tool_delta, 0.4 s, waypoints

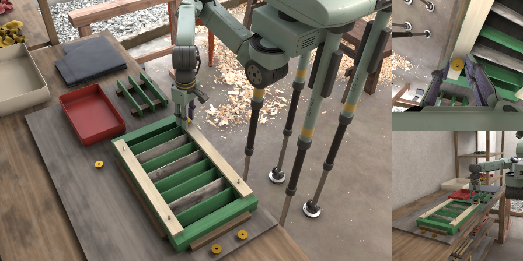R -36 880 943, 0 100 0, -62 0 -78, 35. Base. Camera 981, 0 71 71, 100 0 0

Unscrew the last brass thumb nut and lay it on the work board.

R501501501500500610500 B500500500
